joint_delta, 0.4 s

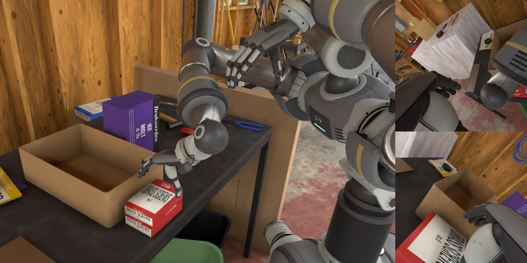R joints 136 12 -112 107 -114 99 -43, 657 -16 910, 14 -6 -99, 72 -67 14, 81, tips 13 -17 100, 17 95 101, 3 96 102, -11 97 98, -24 94 81. L joints 161 41 -72 125 103 -105 86, 490 88 1205, 0 0 -100, -100 0 0, 81, tips 13 10 103, 18 -89 104, 3 -90 105, -11 -90 102, -24 -88 86. Torso joints 132. Camera 726 610 1366, -22 -87 -44, -97 22 6

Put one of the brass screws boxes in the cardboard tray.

R480501483490477483502500t500500500i500500500m500500500r500501500l500501500 L498500499501499501500500
